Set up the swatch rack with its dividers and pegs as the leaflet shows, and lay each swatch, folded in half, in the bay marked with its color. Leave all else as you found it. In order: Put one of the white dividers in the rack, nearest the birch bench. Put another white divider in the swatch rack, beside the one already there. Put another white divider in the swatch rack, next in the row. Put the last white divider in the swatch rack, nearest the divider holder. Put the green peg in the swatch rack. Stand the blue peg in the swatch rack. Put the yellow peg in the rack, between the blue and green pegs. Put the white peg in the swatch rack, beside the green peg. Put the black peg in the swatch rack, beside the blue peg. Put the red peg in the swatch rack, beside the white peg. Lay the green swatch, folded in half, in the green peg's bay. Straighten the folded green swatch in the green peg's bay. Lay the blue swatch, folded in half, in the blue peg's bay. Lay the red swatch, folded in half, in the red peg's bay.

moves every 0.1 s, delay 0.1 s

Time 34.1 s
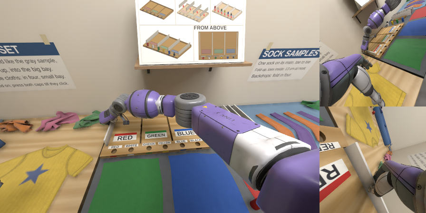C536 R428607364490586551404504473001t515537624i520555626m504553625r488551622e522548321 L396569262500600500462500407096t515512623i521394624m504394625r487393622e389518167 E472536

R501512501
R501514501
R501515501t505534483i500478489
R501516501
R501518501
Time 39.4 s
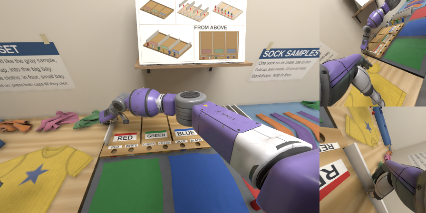C537 R429609363490586550404504474022t515529624i521565625m504565626r488566622e523552319 L397573261500600500462500408096t515512623i521394624m504394625r487393622e389523166 E472536

R510463498
R524473496
R538486494
R545495493
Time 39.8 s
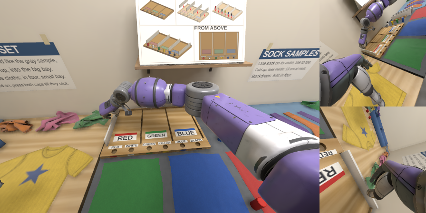C537 R437597362491586550404505474022t515529624i521565625m504565626r488566622e531545323 L397574261500600500462500408096t515512623i521394624m504394625r487393622e390523167 E472536

R546497492e548494502
R545498492
R545498493
R546499495
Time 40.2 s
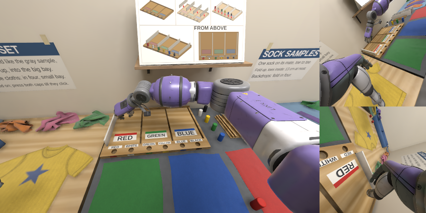C537 R456595358490586551403504474022t515529624i521565625m504565626r488566622e552543324 L397574261500600500462500408096t515512623i521394624m504394625r487393622e389523166 E472536

R546499498
R546500500499500499500
R546501502
R546501503e536494485
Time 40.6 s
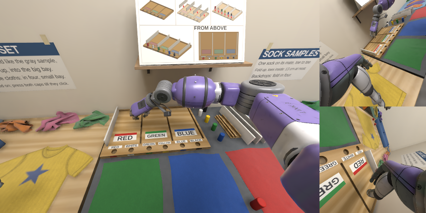C537 R476595358491586550404505474022t515529624i521565625m504565626r488566622e571542319 L397574261500600500462500408096t515512623i521394624m504394625r487393622e389523166 E472536

R545500503
R545500503
R545501503500501499500
R546501503
